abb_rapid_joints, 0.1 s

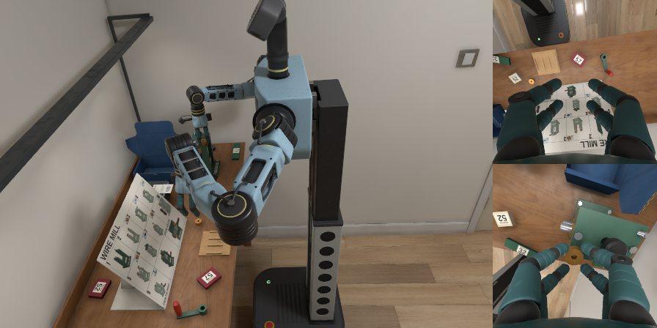R joints 3 51 -10 112 51 -100 99, 396 -348 1015, 0 -1 -100, 25 -97 1, 16, tips 18 -16 131, 19 16 131, -19 16 131, -19 -16 131. L joints 60 74 -62 139 -96 95 143, 330 236 1140, -1 0 -100, 16 99 0, 37, tips 19 27 131, 19 -26 131, -19 -26 131, -19 26 131. Torso joints 889. Base. Camera 77 1053 1897, 8 -80 -59, -100 -3 -8
T_ROB_R: MoveAbsJ [3.0,51.1,-9.6,112.4,51.3,-99.7,99.1], vmax, fine, tool0;
T_ROB_R: g_MoveTo 16.0;
T_ROB_R: Set_thumb [18.5,-16.1,131.1];
T_ROB_R: Set_index [18.6,16.1,131.0];
T_ROB_R: Set_middle [-18.6,16.2,131.0];
T_ROB_R: Set_ring [-18.6,-16.4,131.0];
T_ROB_L: MoveAbsJ [59.7,73.5,-62.2,138.6,-96.5,95.5,143.4], vmax, fine, tool0;
T_ROB_L: g_MoveTo 37.0;
T_ROB_L: Set_thumb [18.6,26.7,131.3];
T_ROB_L: Set_index [18.6,-26.5,131.1];
T_ROB_L: Set_middle [-18.6,-26.3,131.4];
T_ROB_L: Set_ring [-18.6,26.4,130.9];
Set_torso [888.5];
Set_base [0.0,0.0,0.0];

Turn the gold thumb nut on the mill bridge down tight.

T_ROB_R: MoveAbsJ [5.0,57.0,-14.4,112.3,56.5,-95.4,66.7], vmax, fine, tool0;
T_ROB_R: g_MoveTo 15.8;
T_ROB_R: Set_thumb [18.3,-16.7,131.3];
T_ROB_R: Set_index [18.6,15.9,130.7];
T_ROB_R: Set_middle [-18.6,16.0,130.8];
T_ROB_R: Set_ring [-18.6,-15.7,130.2];
T_ROB_L: g_MoveTo 37.3;
T_ROB_L: Set_index [18.6,-26.1,130.8];
T_ROB_L: Set_middle [-18.6,-26.6,131.5];
T_ROB_L: Set_ring [-18.6,25.6,131.4];
Set_base [0.1,-0.1,0.0];
